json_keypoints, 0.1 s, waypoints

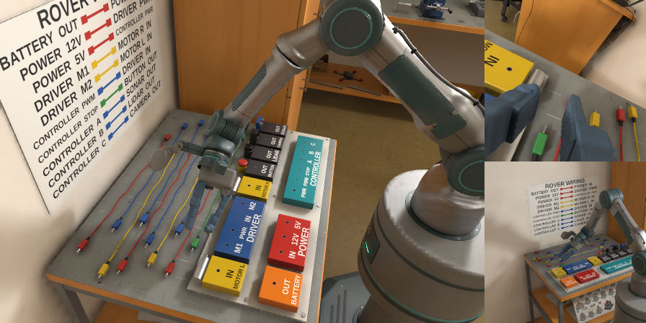R 599 218 83, 4 85 -52, 98 6 18, 26. Base. Camera 391 710 726, 16 -75 -65, -97 -25 5
{"arm": {"points": [594.6, 115.4, 145.4, 576.7, 216.6, 79.2, 622.2, 219.4, 87.4]}, "base": [0.0, 0.0, 0.000]}

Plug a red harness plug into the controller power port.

{"arm": {"points": [605.4, 138.3, 126.0, 589.9, 244.0, 66.6, 635.9, 243.7, 72.2]}, "base": [0.5, 0.3, 0.000]}
